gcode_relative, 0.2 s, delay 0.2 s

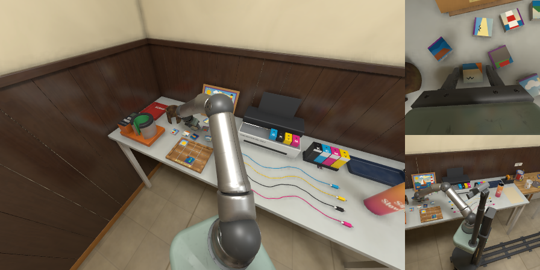R 723 -95 24, 29 -40 -87, -81 -59 0, 63. Base. Head -21 45. Camera 8 121 678, 66 -25 -71, -36 -93 0

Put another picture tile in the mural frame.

G91 G1 X0.4 Y0.8 Z-0.3 A0.0 B0.0 C0.0 S38.2
